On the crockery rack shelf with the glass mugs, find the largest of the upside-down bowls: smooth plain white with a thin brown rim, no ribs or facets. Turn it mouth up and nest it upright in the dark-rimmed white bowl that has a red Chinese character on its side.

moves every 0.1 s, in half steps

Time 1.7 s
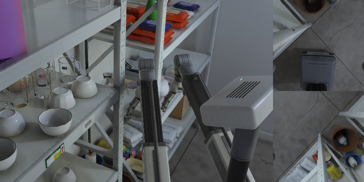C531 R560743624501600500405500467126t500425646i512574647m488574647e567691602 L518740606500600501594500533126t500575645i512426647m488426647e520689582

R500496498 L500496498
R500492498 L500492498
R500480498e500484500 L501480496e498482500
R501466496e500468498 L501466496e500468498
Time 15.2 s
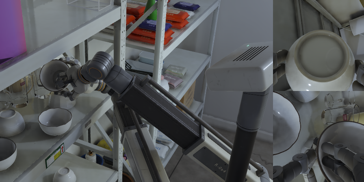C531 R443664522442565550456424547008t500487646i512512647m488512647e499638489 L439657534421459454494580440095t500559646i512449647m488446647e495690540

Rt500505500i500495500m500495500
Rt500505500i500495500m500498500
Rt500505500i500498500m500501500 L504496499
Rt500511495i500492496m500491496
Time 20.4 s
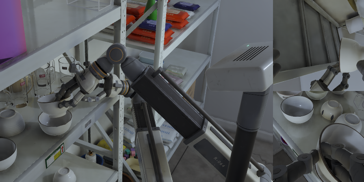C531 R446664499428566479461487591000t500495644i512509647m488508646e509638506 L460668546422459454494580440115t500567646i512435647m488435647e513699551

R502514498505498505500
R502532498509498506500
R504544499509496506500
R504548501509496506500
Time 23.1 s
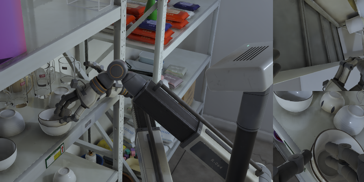C531 R445676501426564481460479589019t500482645i512518646m488517646e510650506 L460668546422459454494580440115t500567646i512435647m488435647e513699551

R493488515
R497494508
hold
hold
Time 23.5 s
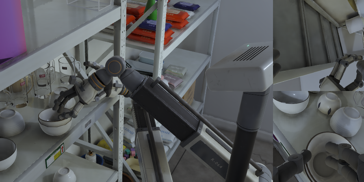C531 R444675503426564481459479589020t500481646i512518646m488517646e509649508 L460668546422459454494580440115t500567646i512435647m488435647e513699551

hold
hold
R504488501
R508476501
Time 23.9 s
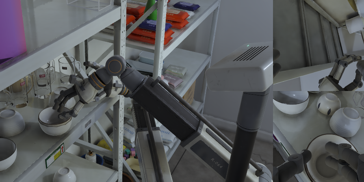C531 R444674503426564481460479589019t500481646i512518646m488517646e509648508 L460668546422459454494580440115t500567646i512435647m488435647e513699551

R522462502
R534452504
R546442506
R552436505
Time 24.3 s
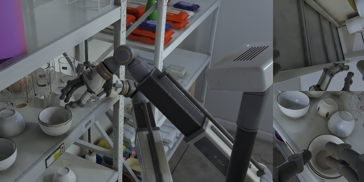C531 R450665504426564482460479589019t500481646i512518646m488517646e514640509 L460668546422459454494580440115t500567646i512435647m488435647e513699551

R554434506
R550442505
R532464502
R512486500
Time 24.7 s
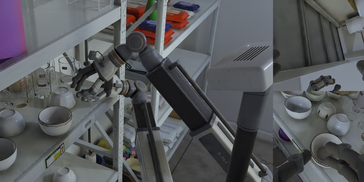C531 R459654505426564482460479589019t500481646i512518646m488517646e522631510 L460668546422459454494580440115t500567646i512435647m488435647e513699551

hold
hold
hold
hold
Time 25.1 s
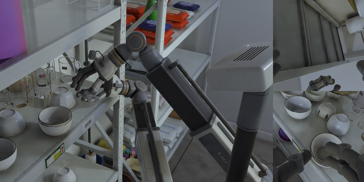C531 R459654506426564481460479589019t500481646i512518646m488517646e522631510 L460668546422459454494580440115t500567646i512435647m488435647e513699551

R500498498
hold
hold
hold
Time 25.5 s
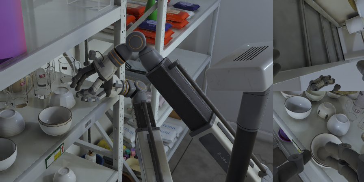C531 R459654505426564481460479589019t500481646i512518646m488517646e522631510 L460668546422459454494580440115t500567646i512435647m488435647e513699551

done
